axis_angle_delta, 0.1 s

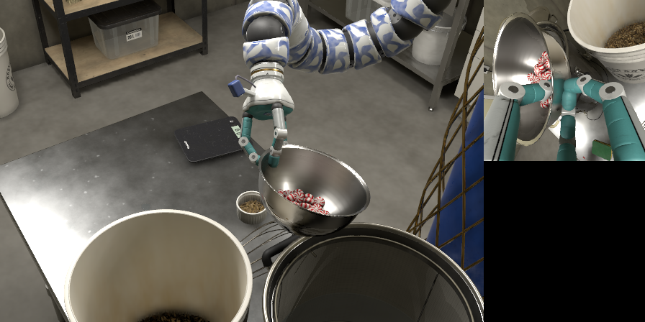R 764 -25 538, 43 70 -57, -3 -62 -79, 2, tips 0 -11 143, 9 3 142, 0 7 138. Camera 1250 560 1233, -43 -60 -67, -82 57 3

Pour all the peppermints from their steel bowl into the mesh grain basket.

position: 0.3 1.8 0.0; rotation: 0.31 -0.78 0.54 1.3; gripper: 1.1; thumb: 0.0 1.9 -1.3; index: -2.4 -1.1 -1.9; middle: 1.2 -1.7 -1.3
